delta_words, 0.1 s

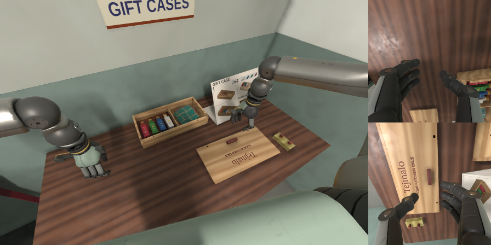R 297 538 441, -1 100 0, -39 -1 92, 46, tips 0 -33 145, 23 31 147, 0 31 146, -23 31 147. L -332 530 213, 1 100 0, -21 0 98, 39, tips 0 30 145, 23 -28 147, 0 -27 147, -23 -28 146. Base. Head -12 50. Camera 1541, 0 77 64, 100 0 0

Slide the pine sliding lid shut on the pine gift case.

R down 11 open 1t500500500i500500500m500500500r500500500 L right 0 open 1t500500500i500500500m500499500r500500500 B500500500
